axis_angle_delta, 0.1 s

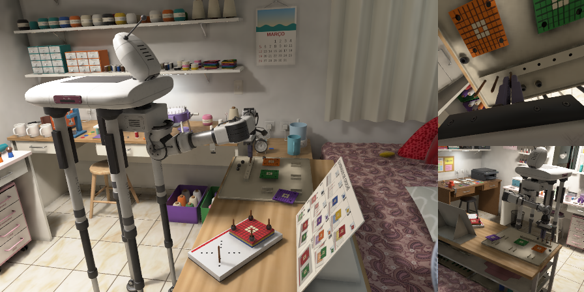R 564 371 71, 1 0 -100, 0 -100 0, 5. Base. Camera 923 -1232 723, -30 89 -34, 95 30 -5

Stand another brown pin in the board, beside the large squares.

position: 0.0 -0.7 2.5; rotation: 0.03 -0.07 -1.00 0.7; gripper: 0.0
base: 0.0 0.0 0.0
